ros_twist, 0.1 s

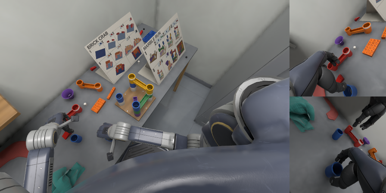R 261 138 54, 0 0 -100, 53 85 0, 48, tips 15 14 124, 23 79 126, 6 77 126, -10 40 66, -21 39 59. L 362 300 145, 0 0 -100, -95 -31 0, 60, tips 15 -9 125, 24 -84 126, 6 -84 125, -10 -40 66, -21 -39 59. Base. Camera 91 -18 785, 42 -14 -89, -31 -95 0

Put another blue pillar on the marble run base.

right_twist: {linear: {x: 0.000, y: 0.000, z: 0.000}, angular: {x: 0.00, y: 0.00, z: 0.00}}
right_gripper: {position: 0.040}
right_thumb: {thumb_x: 0.000, thumb_y: 0.012, thumb_z: 0.000}
right_index: {index_x: 0.000, index_y: -0.020, index_z: 0.000}
right_middle: {middle_x: 0.000, middle_y: -0.021, middle_z: 0.000}
right_ring: {ring_x: 0.000, ring_y: 0.000, ring_z: 0.000}
right_little: {little_x: 0.000, little_y: 0.000, little_z: 0.000}
left_twist: {linear: {x: 0.000, y: 0.000, z: 0.000}, angular: {x: 0.00, y: 0.00, z: 0.00}}
left_gripper: {position: 0.060}
left_thumb: {thumb_x: 0.000, thumb_y: 0.000, thumb_z: 0.000}
left_index: {index_x: 0.000, index_y: 0.000, index_z: 0.000}
left_middle: {middle_x: 0.000, middle_y: 0.000, middle_z: 0.000}
left_ring: {ring_x: 0.000, ring_y: 0.000, ring_z: 0.000}
left_little: {little_x: 0.000, little_y: 0.000, little_z: 0.000}
cmd_vel: {linear: {x: 0.000, y: 0.000}, angular: {z: 0.00}}
